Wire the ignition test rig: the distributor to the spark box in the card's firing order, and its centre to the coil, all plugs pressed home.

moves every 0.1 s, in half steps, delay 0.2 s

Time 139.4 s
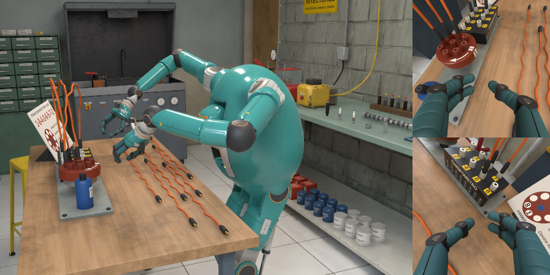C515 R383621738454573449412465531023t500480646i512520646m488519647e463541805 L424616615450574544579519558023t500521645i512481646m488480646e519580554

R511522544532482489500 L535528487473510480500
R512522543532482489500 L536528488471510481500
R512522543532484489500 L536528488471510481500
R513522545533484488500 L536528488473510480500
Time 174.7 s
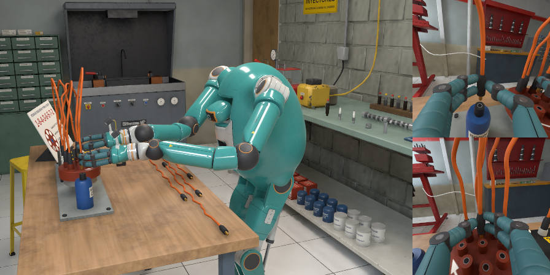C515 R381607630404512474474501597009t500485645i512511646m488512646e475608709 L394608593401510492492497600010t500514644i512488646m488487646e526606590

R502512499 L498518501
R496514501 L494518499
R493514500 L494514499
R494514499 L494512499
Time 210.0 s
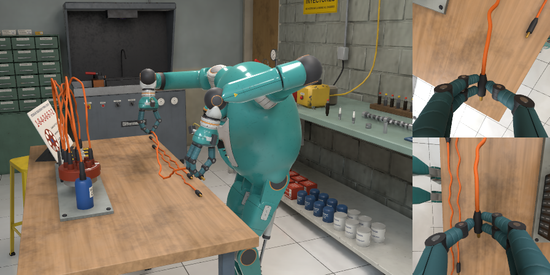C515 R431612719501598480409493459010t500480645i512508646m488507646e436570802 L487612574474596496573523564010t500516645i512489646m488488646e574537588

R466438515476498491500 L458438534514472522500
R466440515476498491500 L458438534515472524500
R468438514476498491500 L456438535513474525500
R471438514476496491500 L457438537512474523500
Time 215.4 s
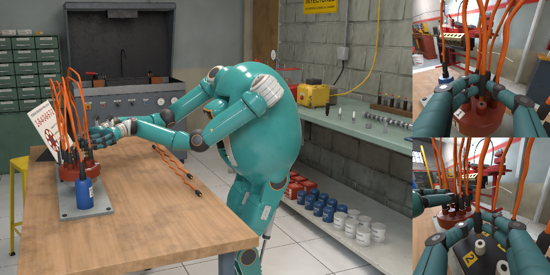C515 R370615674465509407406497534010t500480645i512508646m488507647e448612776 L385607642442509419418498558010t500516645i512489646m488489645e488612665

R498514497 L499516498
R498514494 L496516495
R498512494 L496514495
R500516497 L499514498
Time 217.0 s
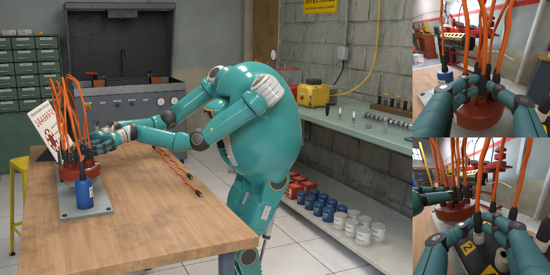C515 R369622675466511407406497534009t500481645i512507646m488507647e449614774 L384613643443507418418497557009t500516644i512490646m488489645e488612667

R497532500 L496528498e509510528
R497534500 L498530497e509508533
R497536500t500527486i500479489m500479488 L498534497t500474486i500521490m500518492e512506536
R497536500 L498536497e508508524
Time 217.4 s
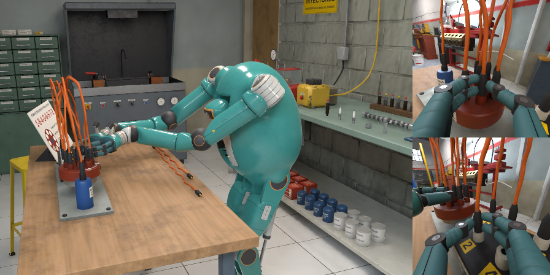C515 R369623675465510407406498535009t500481644i512508646m488507646e449615773 L384614643442507418418497557009t500516644i512490646m488489645e490613671

R497532500 L498532497e504508509
R498516501 L499514496e503510498
R498498501 L499496496e502508493
R498492501 L500492497e501504494
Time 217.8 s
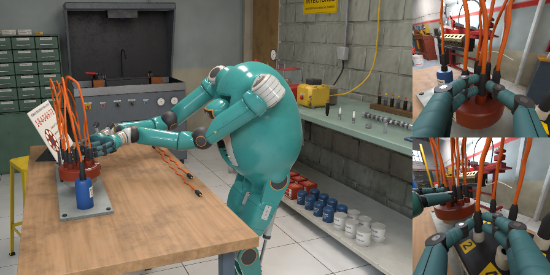C515 R369623675465510407406498535009t500481644i512508646m488507646e449615772 L384614643442506419418497558009t500515644i512489646m488489645e490613676

hold
R498498501 L500498497
R500504503 L500504497t500479490i500517492m500514494
hold
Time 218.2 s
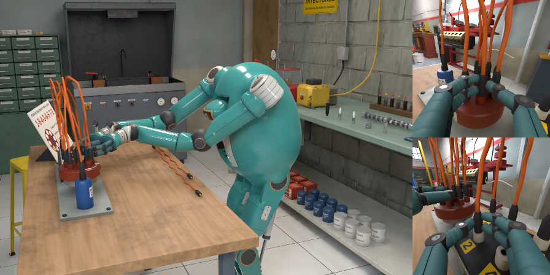C515 R369623675466513407406498534009t500481644i512508646m488507646e448614775 L384614643443509419418498557009t500515644i512489646m488489645e491615675

Lt500477488i500519491m500516493
Lt500474486i500521489m500518491
hold
Rt500521491i500484492m500484492 Lt500480491i500516493m500514494
Rt500507498i500494498m500494498 L500506500t500493497i500506498m500505498
Rt500499500i500501500m500501500 Lt500501500i500499500m500499500
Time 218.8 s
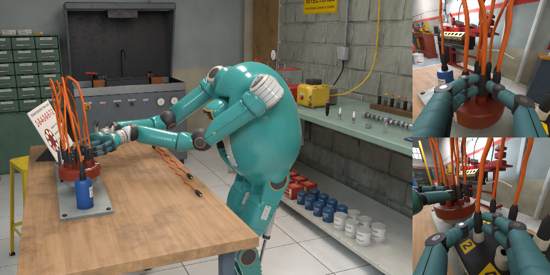C515 R369623675466512407406497534009t500481644i512508646m488507646e449614775 L384614643443509418418498557009t500516644i512489646m488489645e491614675

R500506500t500498500i500502500m500502500 Lt500502500i500498500m500498500
Rt500498500i500503500m500503500 Lt500503500i500497500m500497500
Rt500498500i500503500m500503500
Li500498500m500498500
Li500495500m500497500
Ri500506500m500506500 Lm500497501
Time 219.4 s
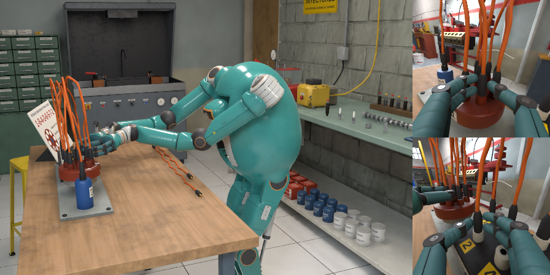C515 R369623675466512407406497534016t500477645i512511646m488510647e449614775 L384614643443509418418497557016t500519645i512486647m488485645e491614675

Rt500501500i500507500m500508500 Li500495500
Rt500503500 Li500495500
R503502500 L505500504i500495501
R505500504 L511496512i500495501
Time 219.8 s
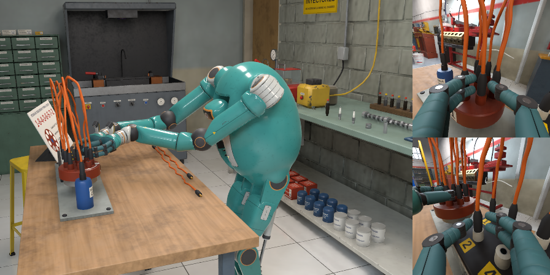C515 R369624675466512407406497534022t500477645i512516646m488515647e449614774 L384614643443509419418498557019t500520645i512484646m488482646e491614675

R512496516 L525490531i500496501e518520507
R519492529 L539486546500502497500i500499500m500499500e527530503
R522490543503500500500 L549488536497510490500t500500501i500501500e540544490
R525484554504498499500 L552492514496516481500t500501501i500502500e548552474
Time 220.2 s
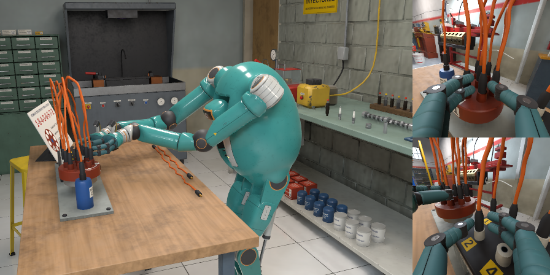C515 R370623676465512407406497534022t500479645i512519646m488519647e449615777 L387613646443509419418497557022t500520645i512479647m488482646e493616676

R528488559512496499500 L552500494494520475500m500499500e551554462
R530496557517494500500 L551506485493524473500e555550464
R527494557520494500500 L551504482493526473500e555542470
R529498556524492499500 L551502482493526473500
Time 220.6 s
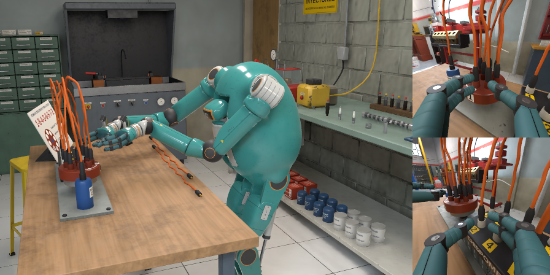C515 R376620688466517407406496533022t500479645i512519646m488519647e450613792 L398612650436515425425509566022t500520646i512480647m488481646e503627672

R530502555526492498500 L550504480494524472500
R529498553526492498500 L549504482494524472500
R529498553526492498500 L550504480493524473500e536520481
R529498553524492499500 L550504480493524473500
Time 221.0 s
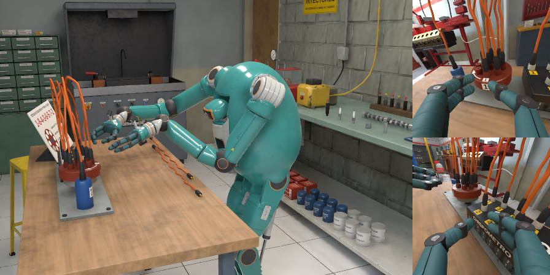C515 R382620700471533410404491528022t500479645i512519646m488519647e450604807 L409613647427527438443526578022t500520646i512480647m488481646e514635665

R529498553526492498500 L550504480493526470500
R531498552527492500500e504446542 L550502480493526470500
R529498553527492500500 L549504482493524473500
R529500553526492498500 L549504482493524473500
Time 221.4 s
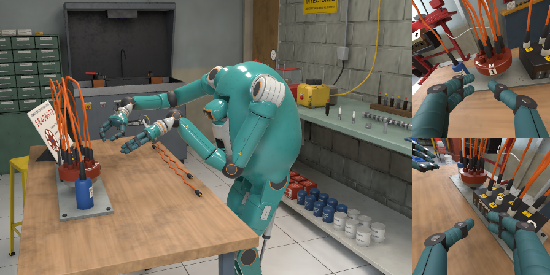C515 R389620712476550417403487520022t500479645i512519646m488519647e451594818 L420614643423540451466540585023t500520646i512480647m488481646e521639660

R529498553526492498500 L549504482494524472500
R529500553526492498500 L550506480493524470500
R531504552526492498500 L549510482493524470500
R531508552524492499500 L549516482494524472500
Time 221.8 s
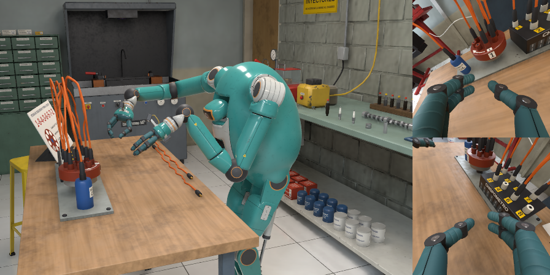C515 R396620724481566427402484511022t500479645i512519646m488519647e453584826 L431615639425554463492549587023t500520646i512480647m488481646e524639651

R529512553524494499500 L549518482494526472500e512492449
R530516555527494500500 L549520482493526470500e512488442
R531518552527492500500 L549518482494524472500e512488452
R530518550526492498500 L547518483494524472500e513486450
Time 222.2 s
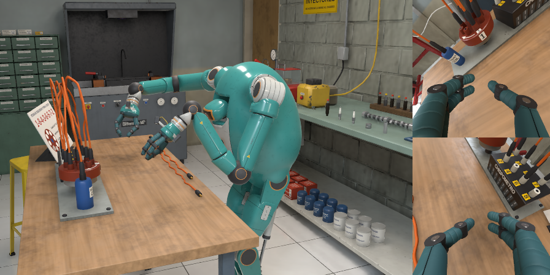C515 R402622737484578440402483503022t500479645i512519646m488519647e456575832 L442619636432568473520552583023t500520646i512480647m488481646e526638642

R526516548523494498500 L541518485495522474500e521468410
R524514542522494499500 L536516485495520476500e527452388
R524514542522494499500 L541516485495520476500e529448399
R527514547524494499500 L544518485495522474500e529450419
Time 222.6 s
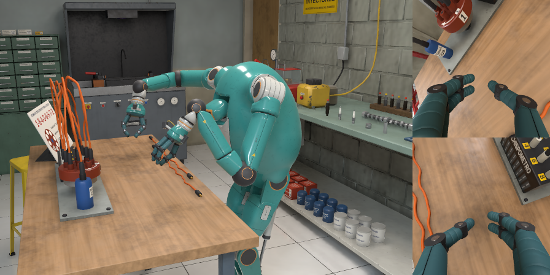C515 R409626748487588455402483494022t500479645i512519646m488519647e459569835 L453623632443580481545549575023t500520646i512480647m488481646e530634627

R531516552526494498500 L545520484496524471500e529448429
R529518553526492498500 L547520483496526471500e530444433
R529518553526492498500 L547520483494526472500e531442437
R531518552527494500500 L547520483494524472500e529438441
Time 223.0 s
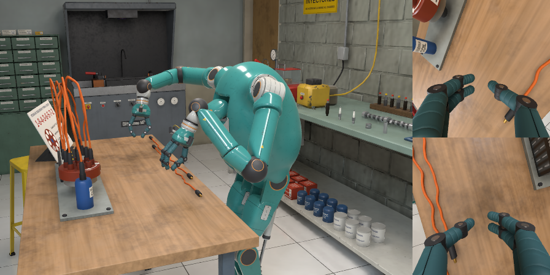C515 R415629759489595471402485487022t500479645i512519646m488519647e462564838 L463627629457589486565541564023t500520646i512480647m488481646e537623608

R531518552527494500500 L545520484494524472500e527432445
R531518552526492498500 L546520486494526472500e524432452
R530518550524492499500 L548520484494526472500e521430457
R527518550524494499500 L547522483496524471500e517430463
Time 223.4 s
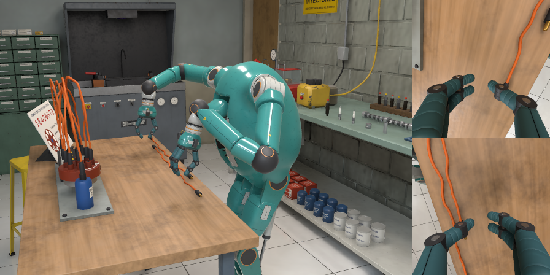C515 R421633771491599490403489479022t500479645i512519646m488519647e465560840 L474632625475596488583528548023t500520646i512480647m488481646e544609595

R524514542522496499500 L541518485495522474500e511438472
R516508528514496499500 L532512489496516481500e505458484
R509506516509498498500 L520508493499510488500e504478492
R505504506 L508504497e500490497
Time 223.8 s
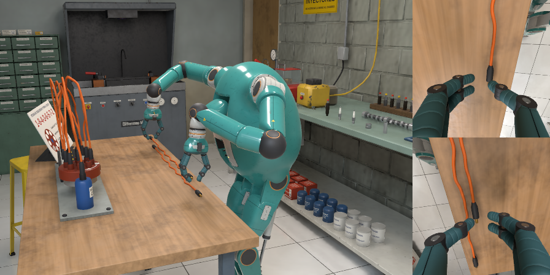C515 R427637782491599507404493472022t500479645i512519646m488519647e467558841 L484636621493599487595511530023t500520646i512480647m488481646e548595587

L502500499
R500500500
L500500500499500498500
hold
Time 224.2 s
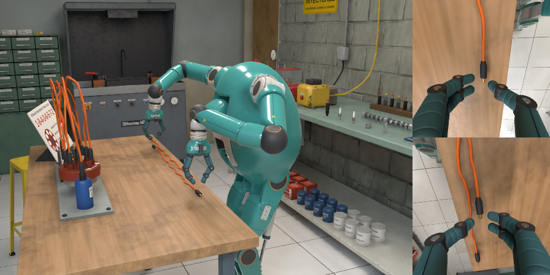C515 R428637784491599511404495471022t500479645i512519646m488519647e467558841 L487637620498599486596506526023t500520646i512480647m488481646e549592586

L500500500500500500500
R503506488500498500500t500498500i500502500m500502500 L500506503500498500500t500502500i500499500m500498500
R510516460500496500500 L499516506500494500500e497502500
R515526436500496500500 L499524508500492500500e494498499
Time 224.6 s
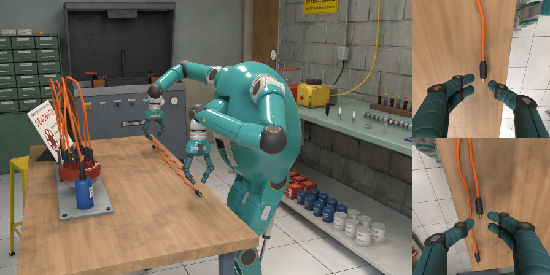C515 R429637784492599511404495471022t500479645i512519646m488519647e467558841 L487637621498599486596506526023t500520646i512480647m488481646e548592586

R516532421501494502500 L499528508500490500500i500499500e494494499
R513536430501494502500 L499526508500490500500e493492498
R506538461 L499518506e495488496
R498534491 L501512502500498500500e499492498
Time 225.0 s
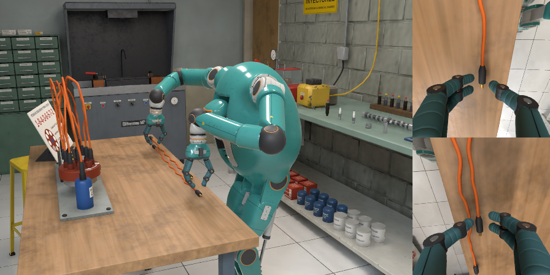C515 R432642772491599511406495468026t500478645i512521646m488521647e460570836 L487642622499599486595505531026t500522646i512480647m488479647e547592586

R489516506 L500512500
R485506516 L500516500
R483500527 L500512500
R483500535t500500501 L500508500
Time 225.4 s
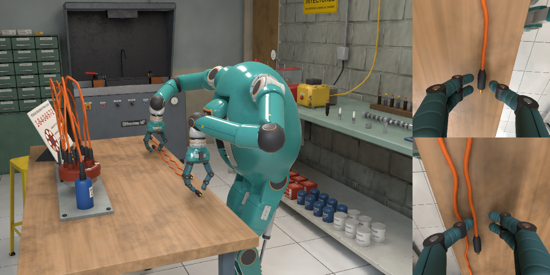C515 R431649768490599511406495466026t500478645i512521646m488521647e457577832 L487645623499599485594506534026t500522646i512479647m488479647e546590585

R485500534 L500506500
R485500534 L500506500
R486502535 L500506500
R490504530 L501508502
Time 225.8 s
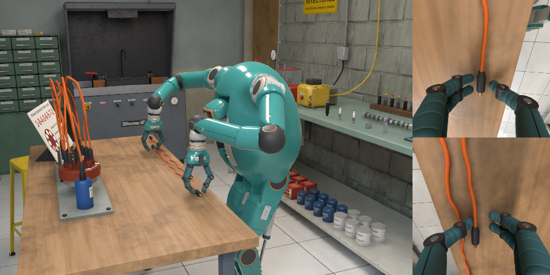C515 R428649774491599511406495466026t500478645i512521646m488521647e460573835 L487648623499599485594506534026t500522646i512479647m488479647e547591586

R497508520 L501510502
R503510510 L498510501
R504510505500500500500 L497510500
R500510503
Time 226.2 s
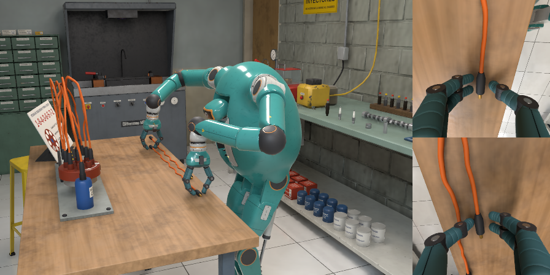C515 R426649780490599511406495466025t500479645i512521646m488521647e463569838 L487649623499599486594505534025t500522645i512479647m488479647e547592586

Rt500496502
Rt500495502
Rt500502501i500496500m500495500 Lt500497501i500505500m500505500
hold
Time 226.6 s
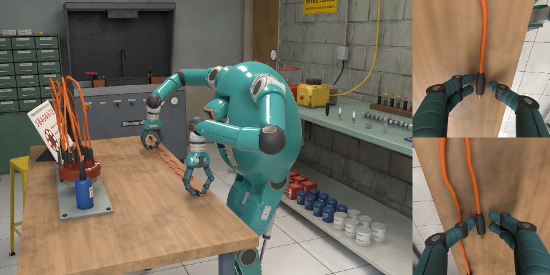C515 R426649780491599510406495466023t500481644i512521646m488521647e463569838 L487649623500599486594505534025t500522645i512479646m488479647e547592586

Rt500503501i500496500m500495500 Lm500505500
Rt500503501i500496500m500494500 Lt500496500i500505500m500505500
Rt500503501i500496500m500495500 Lt500496500i500501500m500505500
Rt500499501i500496501m500499500 Li500499500m500502500
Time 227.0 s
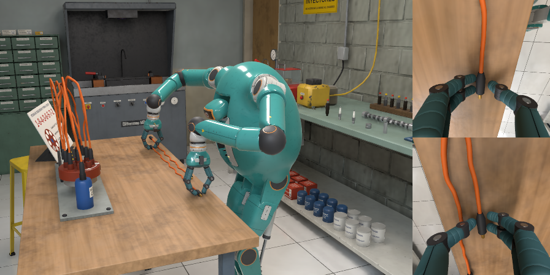C515 R427649780491599510406495466016t500483645i512517646m488516647e463569838 L487649623500599486594505534020t500520645i512483647m488484647e547592586

Ri500495500 Lt500496500m500499500
Ri500495500 Lt500496500
Ri500494500 Lt500496500
Rt500503499i500497499m500496499 Lt500501500m500501500
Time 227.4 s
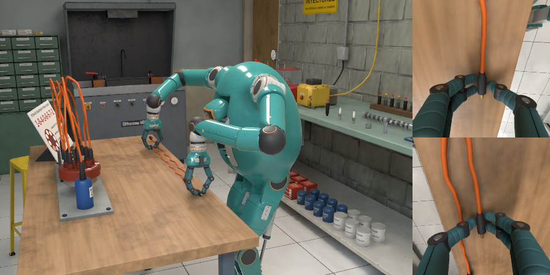C515 R426649780491599510406495466014t500482645i512513647m488515647e463569838 L488649623500599486594504534017t500519645i512483647m488486647e547592586

Rt500515494i500490495m500488495 Lt500491496i500508497m500508497
Rt500525488i500482491m500480491 Lt500480491i500516494m500516493
Rt500528485i500479490m500479490 Lt500472486i500522491m500522490
Li500519492
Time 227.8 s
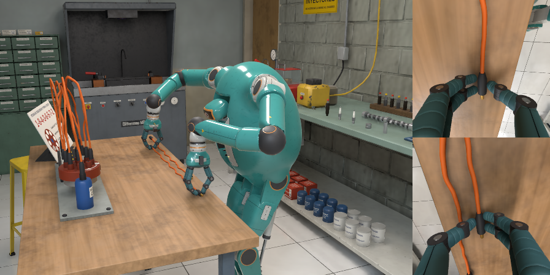C515 R426649780491599510406495466010t500484645i512511646m488512646e463569838 L487649623500599486594505534012t500517644i512486645m488488646e547592586

R502496499i500480490 L500494503t500476488
R502468493t500526486 L498466507
R503442488t500524488i500481491m500481491 L496440508t500478489i500518492m500519491
R508432487t500519492i500485494m500486494 L498432511t500484493i500513495m500514494e480458490
